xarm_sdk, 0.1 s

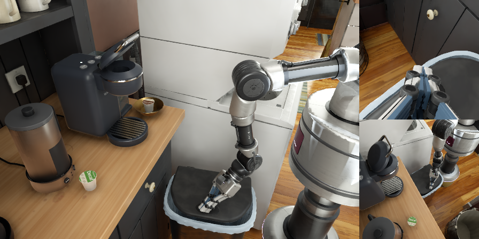R 432 236 679, 46 50 -73, 74 -68 0, 0. Camera 300 883 1573, 28 -76 -59, -94 -35 0
arm.set_servo_cartesian([432.5, 236.4, 679.0, 179.9, -43.1, 47.6])
arm.set_gripper_position(0)

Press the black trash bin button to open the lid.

arm.set_servo_cartesian([432.5, 236.4, 672.0, 179.9, -43.0, 47.6])
arm.set_gripper_position(3)
